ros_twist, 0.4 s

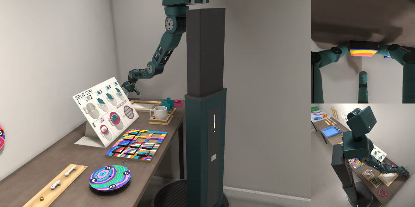R 683 25 32, 48 50 -72, -38 86 34, 65, tips 0 -41 152, 35 20 152, -35 20 152. Base. Camera -887 1048 602, 71 -63 -33, -68 -73 -6

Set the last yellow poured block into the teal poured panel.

twist: {linear: {x: 0.000, y: 0.001, z: -0.009}, angular: {x: 0.00, y: 0.00, z: 0.00}}
gripper: {position: 0.055}
thumb: {thumb_x: 0.000, thumb_y: 0.013, thumb_z: 0.000}
index: {index_x: -0.011, index_y: -0.005, index_z: 0.000}
middle: {middle_x: 0.011, middle_y: -0.006, middle_z: 0.000}
cmd_vel: {linear: {x: 0.000, y: 0.000}, angular: {z: 0.000}}
